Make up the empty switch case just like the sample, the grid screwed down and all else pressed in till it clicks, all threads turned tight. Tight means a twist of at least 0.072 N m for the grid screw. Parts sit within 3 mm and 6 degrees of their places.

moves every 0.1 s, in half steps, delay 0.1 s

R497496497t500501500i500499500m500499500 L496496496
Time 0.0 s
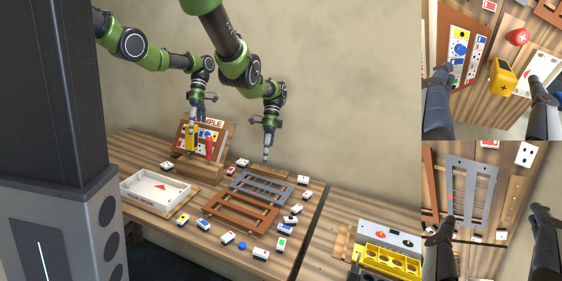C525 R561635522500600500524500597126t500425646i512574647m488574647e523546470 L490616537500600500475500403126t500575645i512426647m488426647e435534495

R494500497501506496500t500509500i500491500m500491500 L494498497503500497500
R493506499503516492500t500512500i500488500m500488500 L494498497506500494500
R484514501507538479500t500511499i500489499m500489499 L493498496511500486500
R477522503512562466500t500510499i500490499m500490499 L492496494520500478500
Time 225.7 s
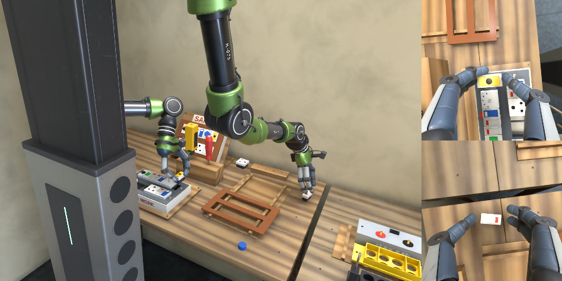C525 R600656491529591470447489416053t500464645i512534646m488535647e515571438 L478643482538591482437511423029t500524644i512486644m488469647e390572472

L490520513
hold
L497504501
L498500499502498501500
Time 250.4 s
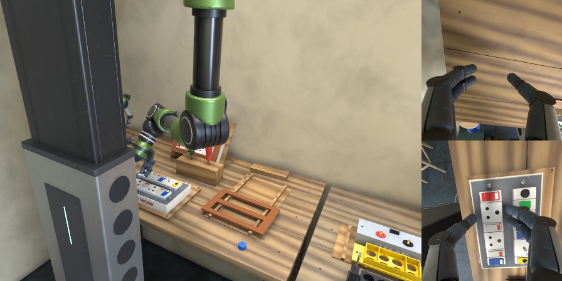C525 R440648488480597511548500587050t500466645i512533646m488533646e499573423 L397640593500600500591500459054t500536646i512466647m488465647e396564518

R513488533509504461500
R514498536507504460500
R511504532508504463500
R508512518505502473500
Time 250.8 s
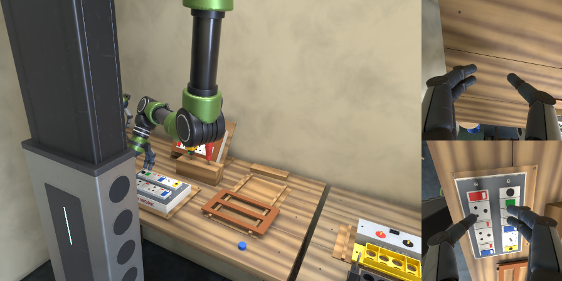C525 R442646493500599515549487586052t500465645i512534646m488534646e497573427 L396640593500600500591500459054t500536646i512466647m488465647e396564518

R505518508
R503516499
R505510496
R502506497
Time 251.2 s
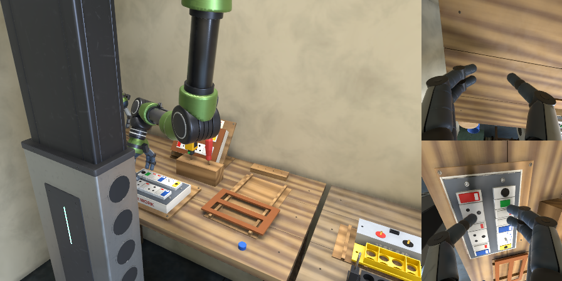C525 R443648495509598516548481586052t500465645i512534646m488534646e494573431 L397640593500600500591500459054t500536646i512466647m488465647e396564518

R498502499
R498504499
R499504497
R503508495
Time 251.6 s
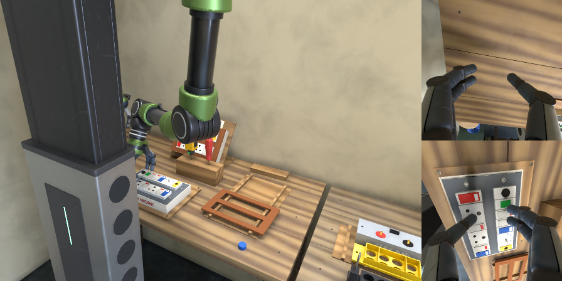C525 R443649495509598516548481586052t500465645i512534646m488534646e494573431 L397640593500600500591500459054t500536646i512466647m488465647e396564518

R506512494
R506518494
R506520494
R503516495
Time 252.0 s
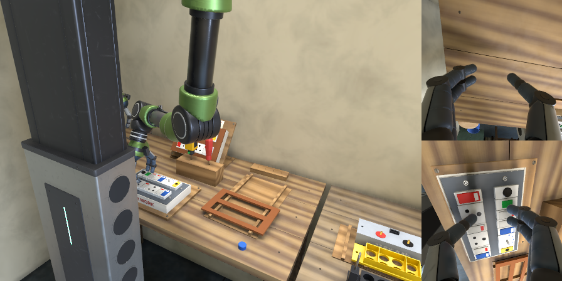C525 R443651495509598516548481586051t500466645i512534646m488534646e494573431 L397640593500600500591500459054t500536646i512466647m488465647e396564518

Rt500498501
hold
Rt500496502
R504512498504500498500
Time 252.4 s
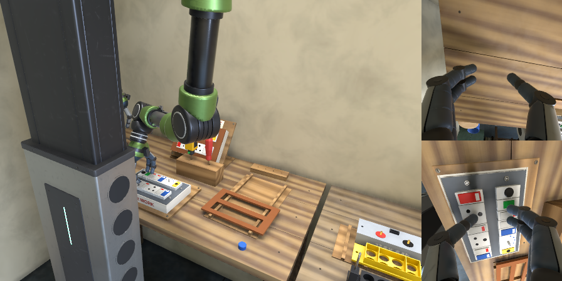C525 R443651494508598515548483586050t500467644i512534646m488534646e494573432 L396640593500600500591500459054t500536646i512466647m488465647e396564518

Rt500495502
Rt500495502
hold
R504510498t500494502
R504508498
R511496497504508498500t500503501i500495500m500495500
R521480496503522499500
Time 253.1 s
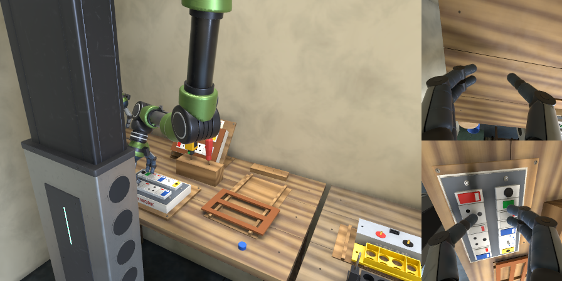C525 R443651495508598515548482586051t500466645i512534646m488534646e494573432 L397640593500600500591500459054t500536646i512466647m488465647e396564518

R542468495502548501500t500505500i500495500m500495500
R569462494500580507500t500505500i500495500m500495500
R588466489498604511500t500504499i500498500m500497500
R601472483497620512500t500502500i500498500m500498500
